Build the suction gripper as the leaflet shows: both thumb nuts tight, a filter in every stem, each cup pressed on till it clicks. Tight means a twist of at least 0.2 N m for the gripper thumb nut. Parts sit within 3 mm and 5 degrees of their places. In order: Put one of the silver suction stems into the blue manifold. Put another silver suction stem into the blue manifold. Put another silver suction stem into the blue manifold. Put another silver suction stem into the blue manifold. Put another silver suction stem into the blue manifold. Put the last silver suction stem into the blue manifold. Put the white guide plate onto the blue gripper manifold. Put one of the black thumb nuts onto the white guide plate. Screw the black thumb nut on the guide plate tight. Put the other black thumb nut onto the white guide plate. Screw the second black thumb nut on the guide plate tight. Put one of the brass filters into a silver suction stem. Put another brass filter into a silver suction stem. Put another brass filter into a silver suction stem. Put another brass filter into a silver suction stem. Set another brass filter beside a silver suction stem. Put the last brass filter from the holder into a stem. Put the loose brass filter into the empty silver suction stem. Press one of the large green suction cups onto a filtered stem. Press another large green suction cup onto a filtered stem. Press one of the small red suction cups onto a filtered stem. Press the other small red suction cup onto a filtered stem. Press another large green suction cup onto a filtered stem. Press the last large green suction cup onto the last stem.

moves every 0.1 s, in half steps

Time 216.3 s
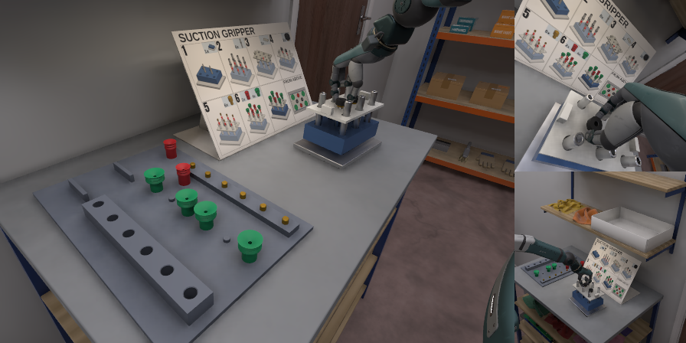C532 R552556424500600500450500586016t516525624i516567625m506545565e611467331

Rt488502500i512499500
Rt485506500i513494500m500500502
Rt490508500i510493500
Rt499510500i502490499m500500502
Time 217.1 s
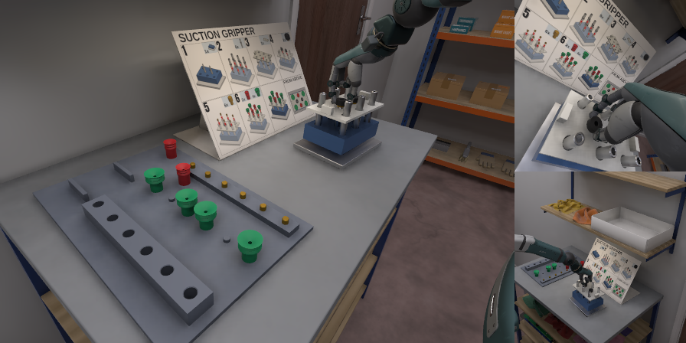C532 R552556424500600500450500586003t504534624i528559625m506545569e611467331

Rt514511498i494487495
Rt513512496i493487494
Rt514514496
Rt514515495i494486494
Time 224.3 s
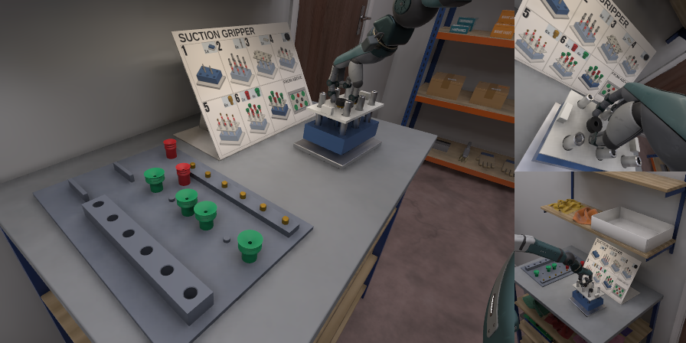C532 R552556424500600500450500586015t508525625i524566625m506545570e611467331

Rt493508499i507493499
Rt503512499i499489498
Rt511515498i493485496
Rt512516497i492484495
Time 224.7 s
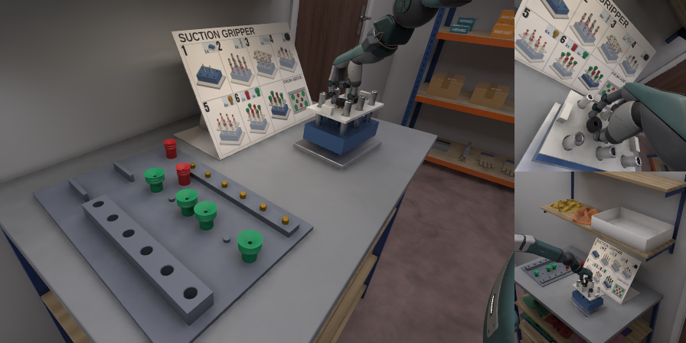C532 R552556424500600500450500586003t503534624i529558625m506545570e611467331

Rt513511499i493488496
Rt513511498i493488495
Rt514511497
Rt514513496i493487494
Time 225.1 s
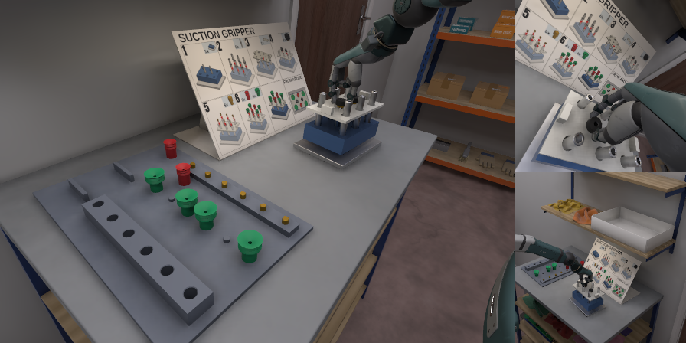C532 R552556424500600500450500586005t505532625i526559625m506545570e611467331

Rt514514495
Rt514515495i494486494
Rt513517494i496485494
Ri497484494
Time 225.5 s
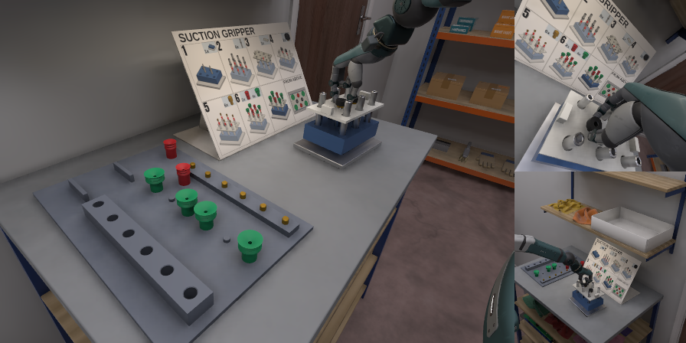C532 R552556424500600500450500586011t512528625i519563625m506545570e611467331

hold
Rt503499499i497502499
Rt502496500i498505500
Rt500497500i500505500
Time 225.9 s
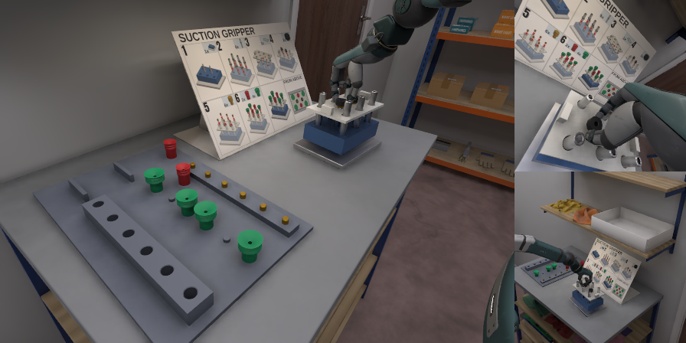C532 R552556424500600500450500586015t516525624i515566625m506545570e611467331

Rt494499500i506502500
Rt488502500i512498500
Rt486506500i514494500
Rt490508500i510493500
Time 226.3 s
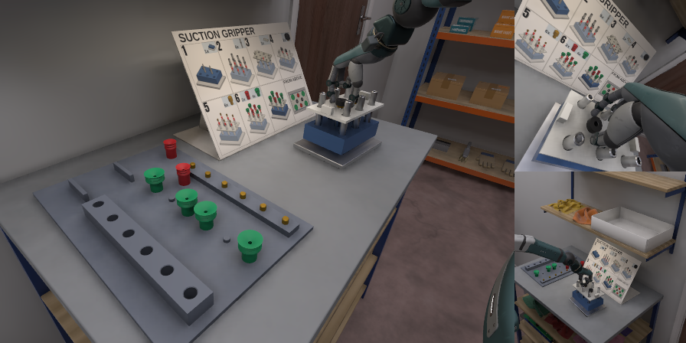C532 R552556424500600500450500586012t503528625i529564625m506545570e611467331

Rt499510499i502490498
Rt508514498i494486496
Rt512516497i491484494
Rt514511499i493487496
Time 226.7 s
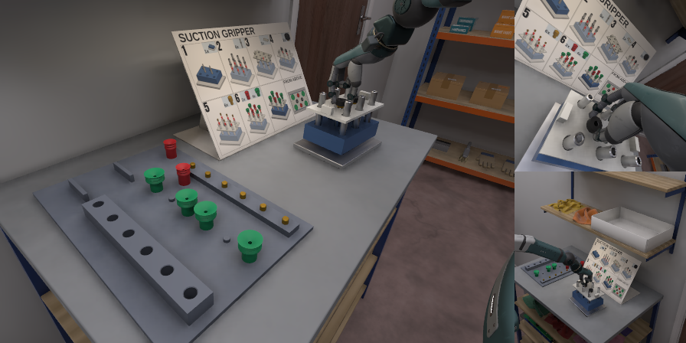C532 R552556424500600500450500586003t503534624i528559625m506545570e610467331

hold
Rt514511497i494487495
Rt514513496i493487494
Rt514514495
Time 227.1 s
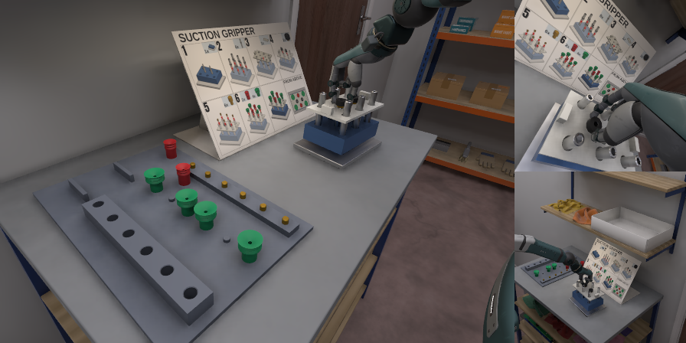C532 R552556424500600500450500586007t506531625i525560625m506545570e611467331

Ri494486494
Rt513517495i494485494
Rt512517494
Rt511519494
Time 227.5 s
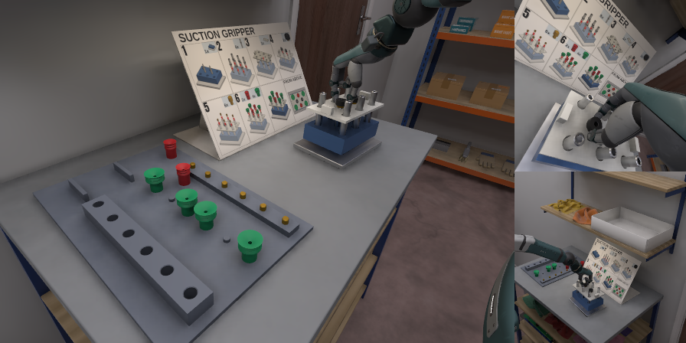C532 R552556424500600500450500586011t513528625i517563625m506545570e610467331

Rt504500499i498501499
Rt502497499i499504499
Rt501497499i500504499
R500500500t497498500i504502500
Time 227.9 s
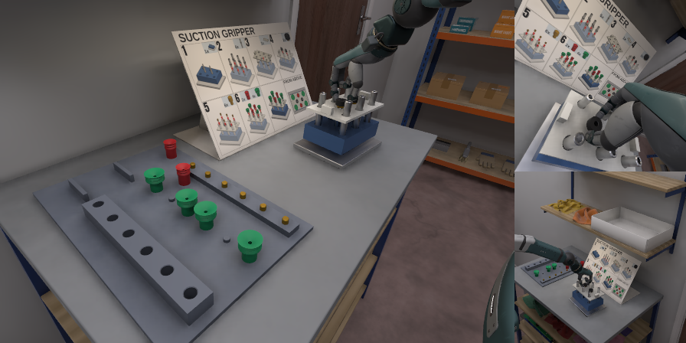C532 R552556424500600500450500586016t516525624i516567624m506545570e611467331

Rt491501500i510499500
Rt486505500i514496500
Rt487507500i512494500
Rt495509500i505492500
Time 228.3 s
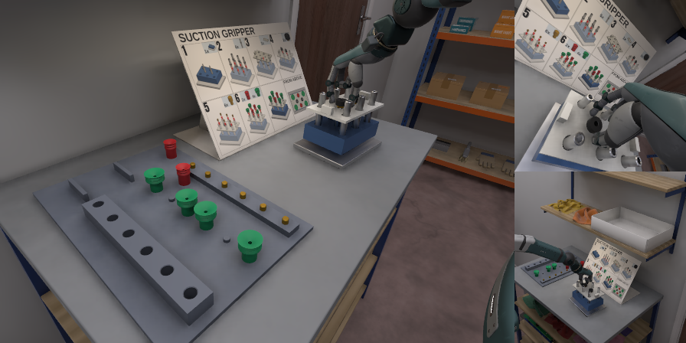C532 R552556424500600500450500586010t501529624i530563625m506545570e610467331

Rt505513499i497488498
Rt511516497i492484495
Rt514512499
Rt514511498i493487495
Ri493487495
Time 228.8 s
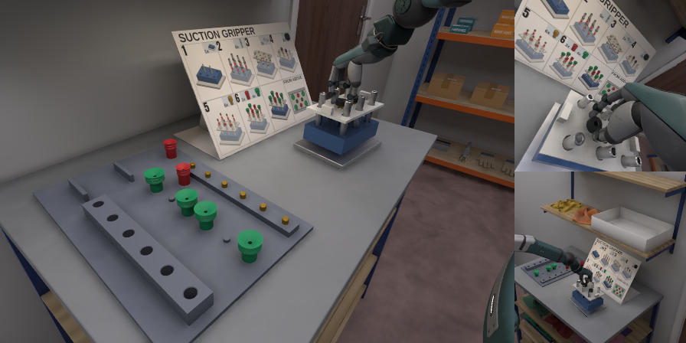C532 R552556424500600500450500586004t504533625i529559625m506545570e610467331

Rt513513496
Rt513514496i493486494
Rt514515495
Ri494485494
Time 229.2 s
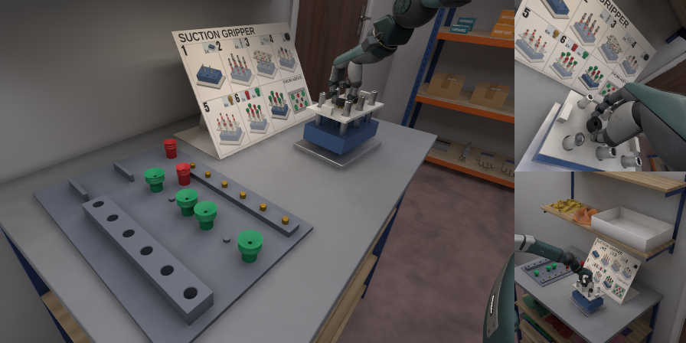C532 R552556424500600500450500586009t507530625i523562626m506545570e610467331

Rt513517494i495484494
Rt512518494
Rt504501499i497500499
Rt501498500i499503500
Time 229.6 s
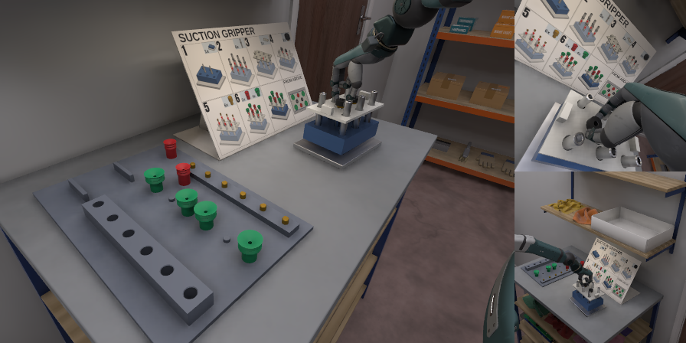C532 R552556424500600500450500586012t517528625i515563625m506545570e610467332

Rt500496500i500504500
Rt497497500i502503500
Rt492499500i507501500
Rt486503500i512497500
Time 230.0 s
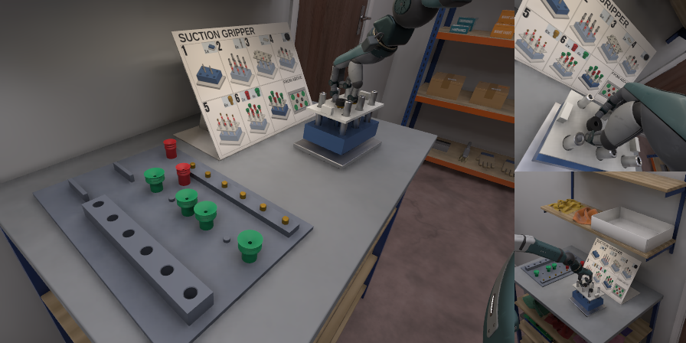C532 R552556424500600500450500586017t514524625i518567625m506545570e610467331

Rt486507500i514494500
Rt492508499i509493499
Rt501511499i500490498
Rt509515498i493485496
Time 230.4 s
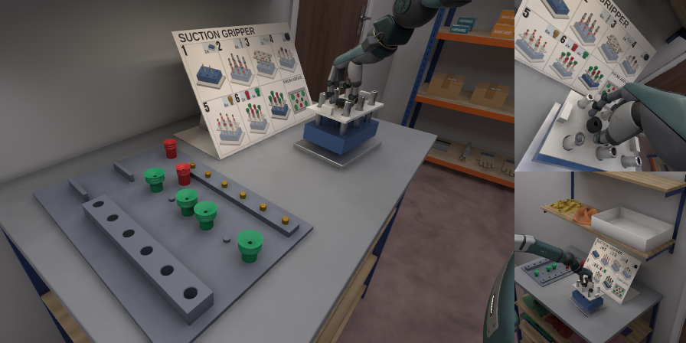C532 R552556424500600500450500586005t501532624i530560625m506545570e610467331

Rt512516497i492484495
Rt513510499i493488496
Rt514510498
Rt514511497i493488494
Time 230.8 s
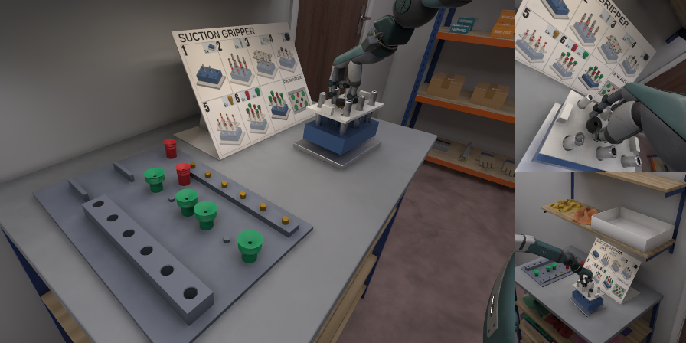C532 R552556424500600500450500586004t504533625i527558625m506545570e611467331

Rt513513496
Rt513514495i494486494
Rt513516495
Rt512517494i496485494
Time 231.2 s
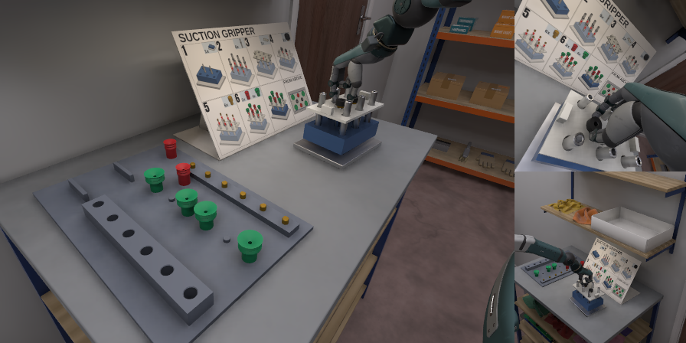C532 R552556424500600500450500586009t511529625i521562625m506545570e610467332

Ri497484494
Rt509518494
Rt503499500i497502500
Rt501496500i499505500
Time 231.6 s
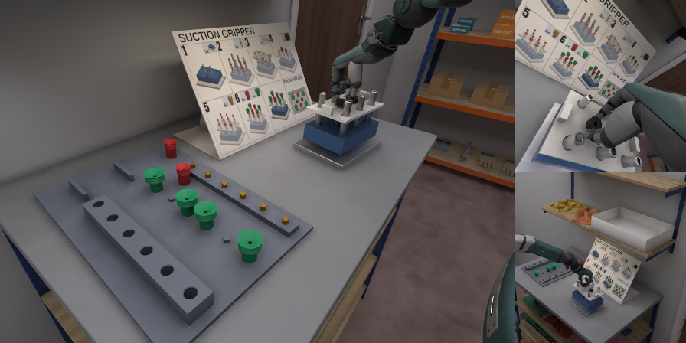C532 R552556424500600500450500586011t516528625i515563625m506545570e610467332

Rt499496500i501505500
Rt494498499i505503499
Rt489501500i511499500
Rt486505500i514495500
